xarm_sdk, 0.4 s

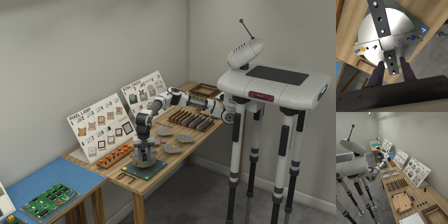R 482 540 968, 1 0 -100, -71 -70 -1, 38. Base. Camera -584 1829 2063, 51 -73 -45, -82 -57 -2
arm.set_servo_cartesian([482.4, 539.8, 967.6, -179.6, -0.2, -45.5])
arm.set_gripper_position(291)
base.move(0.0, 0.0, 0.0)

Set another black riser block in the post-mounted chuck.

arm.set_servo_cartesian([484.8, 527.5, 1026.1, -179.5, -0.2, -44.7])
base.move(0.0, -0.1, 0.0)
